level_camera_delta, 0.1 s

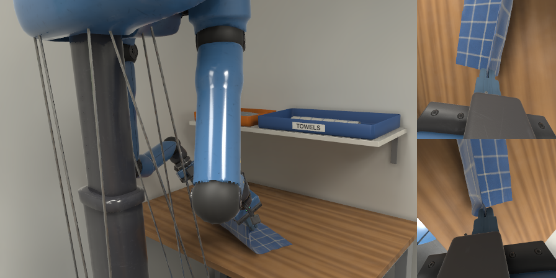R 110 511 1089, 28 83 48, 79 -48 37, 2. L -50 511 1424, 53 84 -13, -81 45 -39, 2. Camera 623, -1 20 98, 100 5 0

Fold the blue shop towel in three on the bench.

R480525489497499506498 L480525491496500507498
